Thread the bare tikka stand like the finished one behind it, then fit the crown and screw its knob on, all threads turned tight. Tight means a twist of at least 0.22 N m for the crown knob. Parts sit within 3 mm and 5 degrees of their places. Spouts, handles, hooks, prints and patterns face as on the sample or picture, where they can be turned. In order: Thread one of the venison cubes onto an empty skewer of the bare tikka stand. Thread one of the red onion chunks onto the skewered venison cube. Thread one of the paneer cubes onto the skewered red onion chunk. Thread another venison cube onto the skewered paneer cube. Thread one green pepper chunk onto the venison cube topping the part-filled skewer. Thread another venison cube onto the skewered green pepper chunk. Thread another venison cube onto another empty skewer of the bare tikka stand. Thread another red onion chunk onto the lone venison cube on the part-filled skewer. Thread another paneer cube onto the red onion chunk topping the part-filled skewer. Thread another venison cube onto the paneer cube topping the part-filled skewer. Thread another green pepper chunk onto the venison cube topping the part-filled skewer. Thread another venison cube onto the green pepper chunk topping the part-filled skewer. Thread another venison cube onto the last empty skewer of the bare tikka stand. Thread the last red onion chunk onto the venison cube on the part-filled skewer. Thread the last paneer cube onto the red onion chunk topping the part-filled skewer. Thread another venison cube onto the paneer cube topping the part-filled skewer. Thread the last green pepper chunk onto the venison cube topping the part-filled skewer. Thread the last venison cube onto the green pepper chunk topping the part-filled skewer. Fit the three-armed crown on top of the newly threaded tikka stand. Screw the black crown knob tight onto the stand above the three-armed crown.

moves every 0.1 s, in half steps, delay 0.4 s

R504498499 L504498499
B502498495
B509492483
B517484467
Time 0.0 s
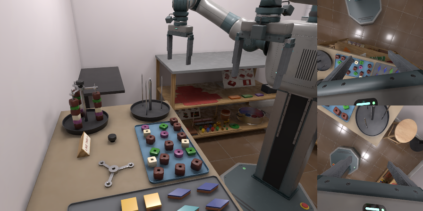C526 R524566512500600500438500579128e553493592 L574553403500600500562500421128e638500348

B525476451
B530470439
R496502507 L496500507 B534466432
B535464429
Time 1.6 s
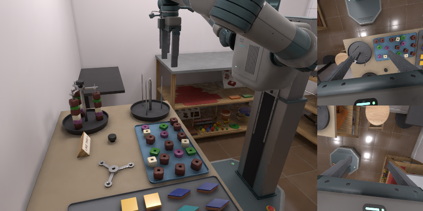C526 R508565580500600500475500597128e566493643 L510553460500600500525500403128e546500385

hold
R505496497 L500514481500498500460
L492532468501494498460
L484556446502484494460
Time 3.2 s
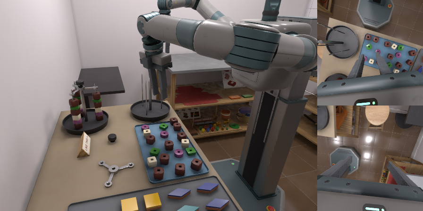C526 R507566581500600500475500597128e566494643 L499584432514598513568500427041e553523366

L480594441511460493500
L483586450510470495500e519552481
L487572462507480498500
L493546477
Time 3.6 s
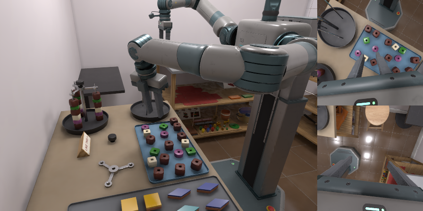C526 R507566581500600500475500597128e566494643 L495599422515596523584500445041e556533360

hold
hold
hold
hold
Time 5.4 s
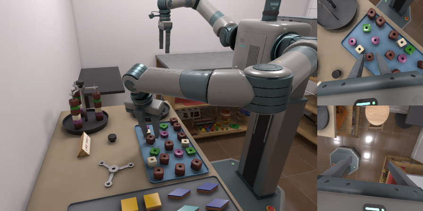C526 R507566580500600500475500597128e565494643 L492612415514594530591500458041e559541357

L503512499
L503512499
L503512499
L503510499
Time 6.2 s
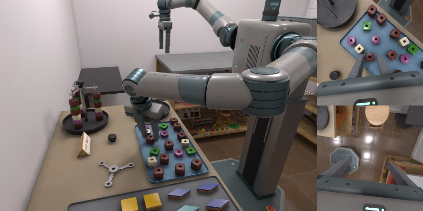C526 R507566580500600500475500597128e565494643 L492616415514594530591500458041e559543358

hold
hold
L503498499499500502486
hold
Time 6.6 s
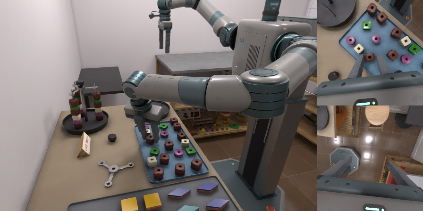C526 R507566581500600500475500597128e565494643 L492618415514594530591500458041e559544358

L503500499
hold
hold
hold
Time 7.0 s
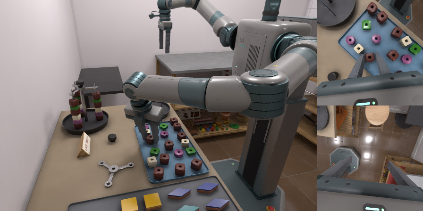C526 R507566581500600500475500597128e565494643 L492618415514594530591500458030e559544358

L503476499
L503450503
L504422525500494500500
L510406552500488500500
L514400577500478500500e485444514
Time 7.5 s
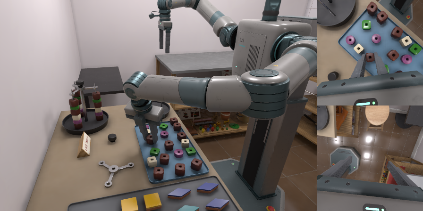C526 R507566581500600500475500597128e565494643 L492618415513595530591500458029e559544358

L516398590500472500500
L517400594500466500500
L518400597501462498500
L518404599503462499500
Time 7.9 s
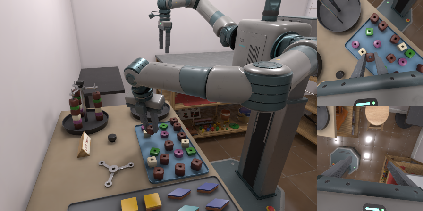C526 R507566580500600500475500597128e565494643 L493605421512595530593500463029e558537358

L519408601503462499500
L521418608502462501500
L523426613500462500500e473436544
L523436620500462500500e468436552
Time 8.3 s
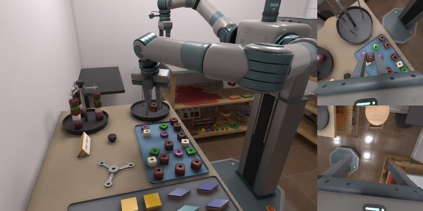C526 R507566581500600500475500597128e566494643 L495589437506595531598500482029e556527361

L522446623502462501500e464436562
L523458628502462501500
L522466623502466501500
L520478610502474501500
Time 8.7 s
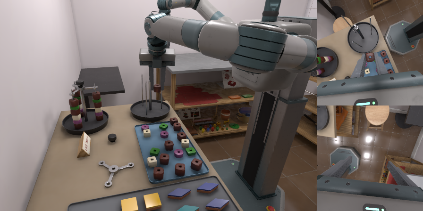C526 R507566581500600500475500597128e565494643 L498576456498595532600500504029e552517367

L517488588503484499500
L511494554
hold
L504498506
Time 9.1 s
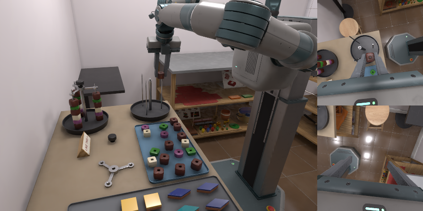C526 R507566581500600500475500597128e565494643 L502570476492595531597501523029e546507379

hold
hold
hold
L502502501
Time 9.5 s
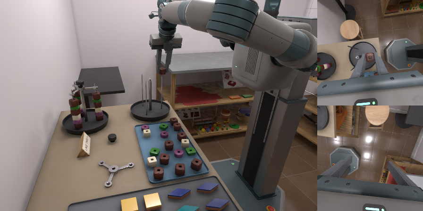C526 R507566581500600500475500597128e565494643 L503570483491595531596500527029e544506384

L503506499
L503518499
L503530499
L503548499
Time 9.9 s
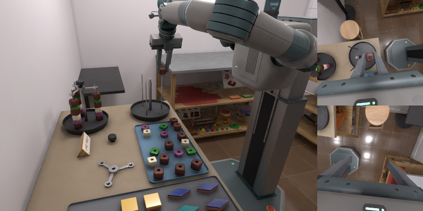C526 R507566581500600500475500597128e565494643 L503570483492594532596500527029e544506384

L503560499
L504556495
L504540495498500499500
hold
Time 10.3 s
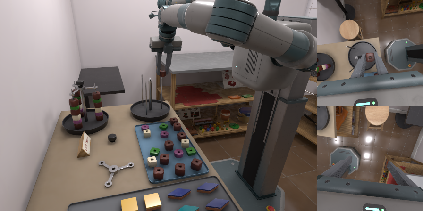C526 R507566581500600500475500597128e565494643 L502574483491594532596500527029e543509384

hold
hold
L506534496
L504560495e491526503
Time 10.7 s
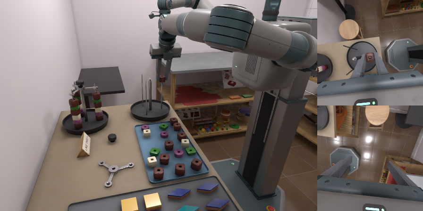C526 R507566581500600500475500597128e565494643 L502580484491594532596500526029e542512383

L504590495
L504608495
L504618495
L504622495
L504622495
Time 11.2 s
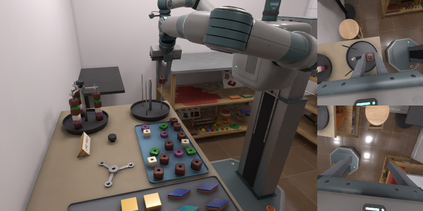C526 R507566581500600500475500597128e565493643 L502584484491594532596501527029e541515383

L504618495
L504598495e488556511
L504574495e493538508
L504544495
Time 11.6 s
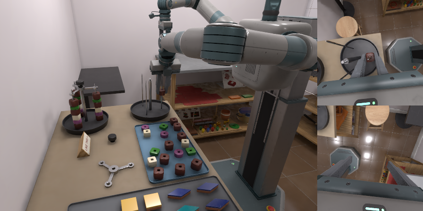C526 R507566581500600500475500597128e565493643 L502601484491594532596500526030e539526384

L504526495
hold
hold
hold
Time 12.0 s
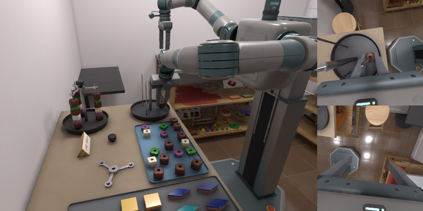C526 R507566581500600500475500597128e565494643 L502615483491594532596500526029e538533384

L504504495
L504500495498500499510
L504498495
hold
hold
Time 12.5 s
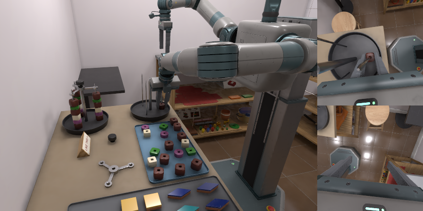C526 R507566581500600500475500597128e566494642 L502616483491594532596500526029e538533384

L503492497
L505472491
L506448477
L501428448500498500500
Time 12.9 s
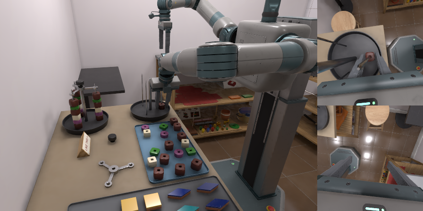C526 R507566580500600500475500597128e566494642 L502616483491594532596500526039e538532384

L492422417500494500503
L481430388500492500500
L469446372500490500500e562478422
L457468363500490500500e560492427
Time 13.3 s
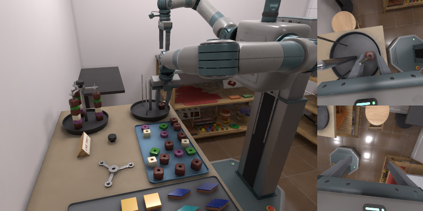C526 R507566581500600500475500597128e566494643 L503612481491595531596500527039e540529381

L448490365500488500500
L440516370500488500500
L436538382500488500500
L446556410498490499500
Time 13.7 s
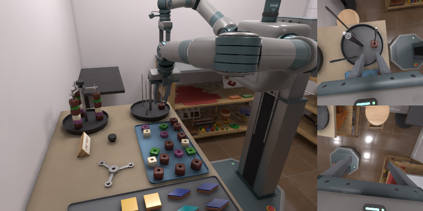C526 R507566580500600500475500597128e566494643 L499601464489594531595501531039e550524368

L460562438
L479546470
L490524486499498502500
hold
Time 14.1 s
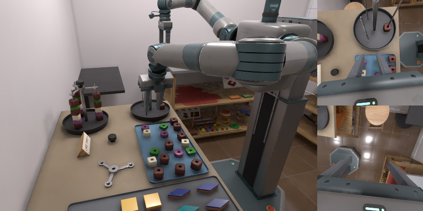C526 R507566581500600500475500597128e566495643 L489604443488594531593500537042e556529361

hold
hold
hold
L504516499
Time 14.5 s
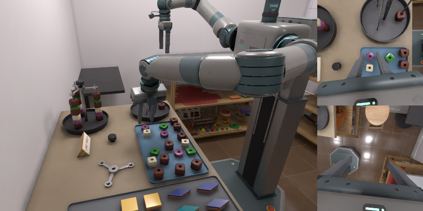C526 R507566581500600500475500597128e566495643 L484611438488595530592500539042e556533361

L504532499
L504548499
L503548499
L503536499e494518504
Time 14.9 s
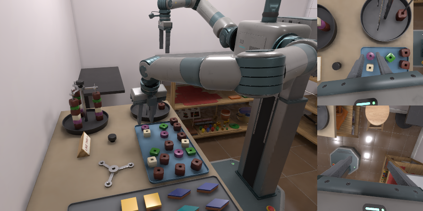C526 R507566581500600500475500597128e566495643 L484611437487595530592500539042e556533361

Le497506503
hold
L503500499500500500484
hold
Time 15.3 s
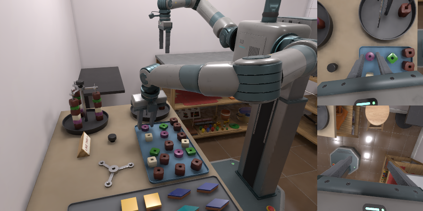C526 R507566581500600500475500597128e566495643 L485619437487595530592500539042e555537361

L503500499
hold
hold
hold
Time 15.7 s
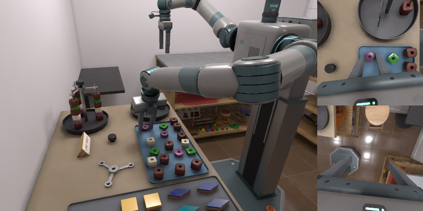C526 R507566581500600500475500597128e566495643 L485620438487595530592500539031e555537361

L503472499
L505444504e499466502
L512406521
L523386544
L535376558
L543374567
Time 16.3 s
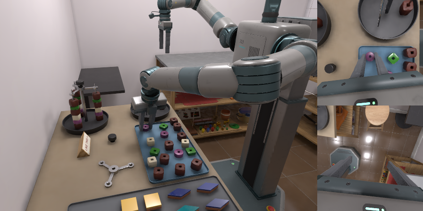C526 R507566581500600500475500597128e566495643 L485618438487595530592500539030e555535361

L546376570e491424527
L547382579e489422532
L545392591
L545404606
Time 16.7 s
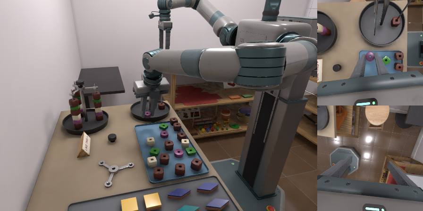C526 R507566581500600500475500597128e565494643 L488600444487595530592501539030e555524363

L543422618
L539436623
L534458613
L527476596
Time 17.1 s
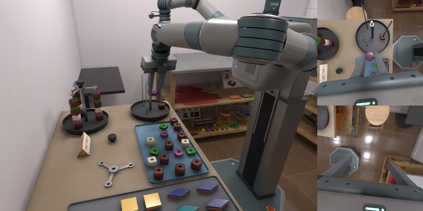C526 R507566581500600500475500597128e565494643 L495582458487595530592501539030e552511369

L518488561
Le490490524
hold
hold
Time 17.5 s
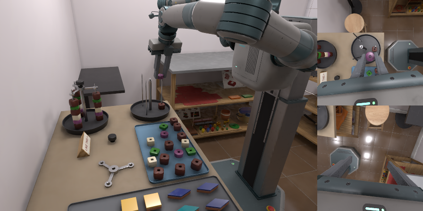C526 R507566581500600500475500597128e565494643 L501572477487595529592500539030e546504382

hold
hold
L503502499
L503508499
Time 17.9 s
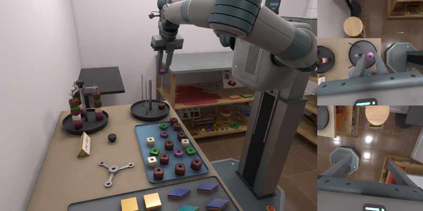C526 R507566580500600500475500597128e565494643 L503571483487595530592500539030e545502385

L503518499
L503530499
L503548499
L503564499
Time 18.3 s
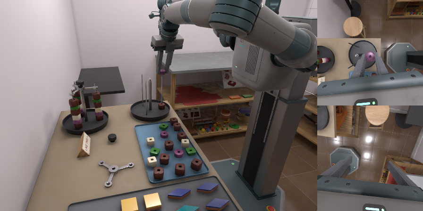C526 R507566581500600500475500597128e565494643 L503571483487595530592500539030e545502385

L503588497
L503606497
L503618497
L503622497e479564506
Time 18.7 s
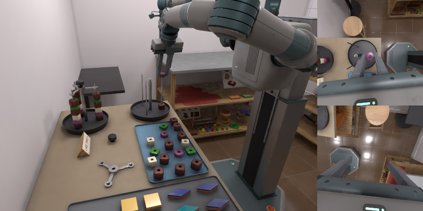C526 R507566581500600500475500597128e565494643 L502576483487594530592500539030e544506384

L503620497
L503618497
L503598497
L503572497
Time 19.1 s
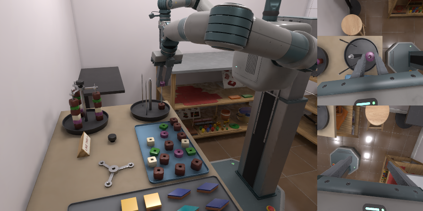C526 R507566581500600500475500597128e565494643 L502591483487594530592500539029e541515384

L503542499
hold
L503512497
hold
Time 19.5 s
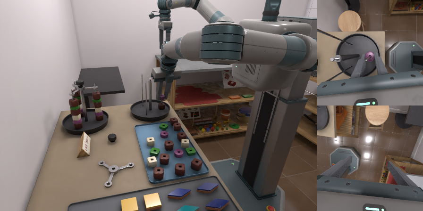C526 R507566581500600500475500597128e565494643 L502608483487594530592500539029e539524385

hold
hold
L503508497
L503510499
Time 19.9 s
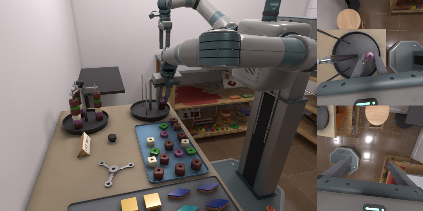C526 R507566581500600500475500597128e565494643 L502611483487594530592500539029e538525385

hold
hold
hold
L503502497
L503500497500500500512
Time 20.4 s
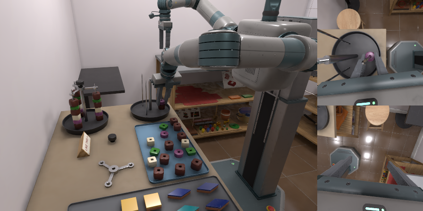C526 R507566581500600500475500597128e565494643 L502612483487594530592500539029e538526385

L503498497
L503496499
hold
hold
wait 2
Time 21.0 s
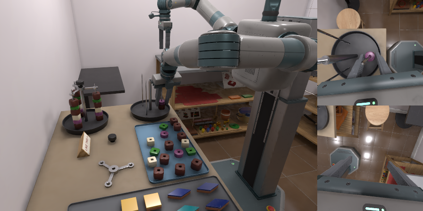C526 R507566581500600500475500597128e565494643 L502612483487594530592500539041e538526385

L503488499
L503478499500500500485
L503476499
hold
hold
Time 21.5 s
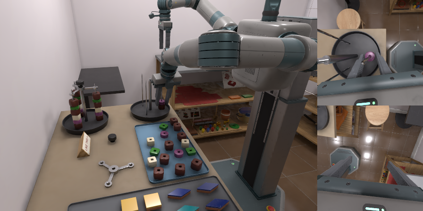C526 R507566581500600500475500597128e565494643 L503612483487594530592500539041e538526385

hold
hold
hold
L503498499
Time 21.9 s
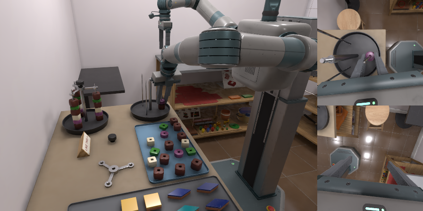C526 R507566581500600500475500597128e565494643 L503609483487595530592500539029e539524385

L503504499
L503508499
L503514499
L503518499
L503522499
L503524499
L503524499
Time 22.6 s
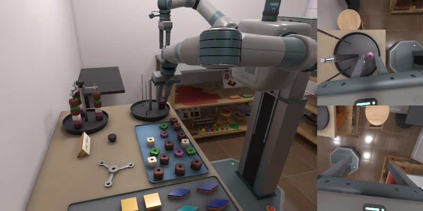C526 R507566581500600500475500597128e565494643 L503609483487594530592501539029e539524385

L503498499
hold
hold
hold
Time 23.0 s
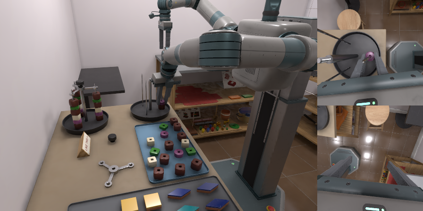C526 R507566581500600500475500597128e565494643 L502611483486594531592501539029e539526385

hold
hold
L503496499500500500513
L503496499
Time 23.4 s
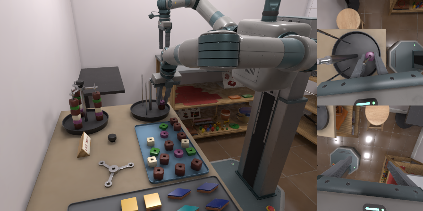C526 R507566581500600500475500597128e565494643 L502611483487595530592500539029e538526385

hold
hold
hold
hold
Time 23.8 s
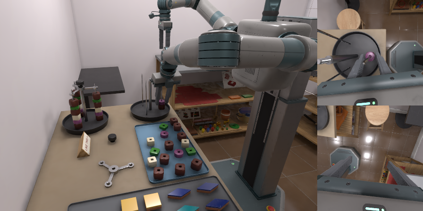C526 R507566581500600500475500597128e565494643 L502611483487595530592500539042e538525385

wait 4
L508474490
L510450478
L506430449
L504428419500504500495
L496438391500506500500e561478419
L490454372500510500500e570490410
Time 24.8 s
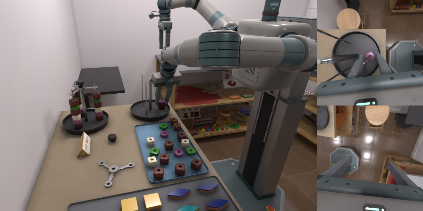C526 R507566581500600500475500597128e565494643 L503609482487595530592500539042e539524384

L485476362500510500500e572504412
L482492359500512500500
L479508360500512500500
L477520361500512500500
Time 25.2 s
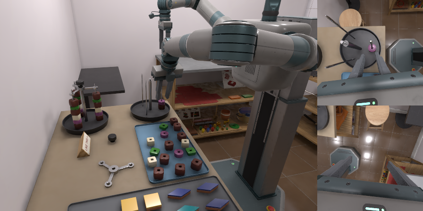C526 R507566581500600500475500597128e565494643 L503598469488595530593500537037e549519371

L476532363500512500500
L476542365500510500500
L477550368498510499500e542538462
L477556374498510499500e533538471
